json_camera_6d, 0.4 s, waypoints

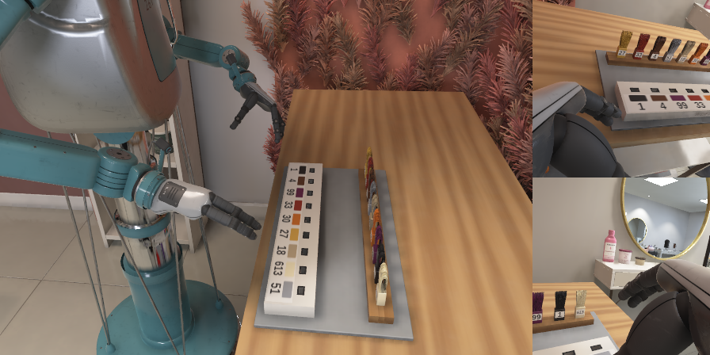R -50 78 761, 73 50 48, 53 3 -85, 87, tips 15 -4 124, 21 97 126, 4 98 125. L -26 -120 1169, -21 92 -32, -97 -24 -5, 96, tips 15 12 123, 21 -106 124, 4 -106 125. Base. Camera 620, -3 -84 -53
{"right": {"position": [-0.050, 0.078, 0.761], "rotation": [0.434, -0.868, 0.240, 0.532, 0.033, -0.846], "gripper": 0.087, "thumb": [0.015, -0.004, 0.124], "index": [0.021, 0.097, 0.126], "middle": [0.004, 0.098, 0.125]}, "left": {"position": [-0.026, -0.120, 1.169], "rotation": [0.128, -0.297, -0.946, -0.968, -0.243, -0.054], "gripper": 0.096, "thumb": [0.015, 0.012, 0.123], "index": [0.021, -0.106, 0.124], "middle": [0.004, -0.106, 0.125]}, "base": [0.000, 0.000, 0.000]}

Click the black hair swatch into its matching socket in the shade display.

{"right": {"position": [0.037, 0.066, 0.739], "rotation": [0.363, -0.847, 0.388, 0.734, 0.003, -0.680], "gripper": 0.052, "thumb": [0.015, 0.015, 0.124], "index": [0.021, 0.079, 0.126], "middle": [0.004, 0.079, 0.125]}, "left": {"position": [-0.026, -0.120, 1.170], "rotation": [0.128, -0.296, -0.946, -0.968, -0.244, -0.055], "gripper": 0.096, "thumb": [0.015, 0.012, 0.123], "index": [0.021, -0.106, 0.124], "middle": [0.004, -0.106, 0.125]}, "base": [0.000, 0.000, 0.000]}
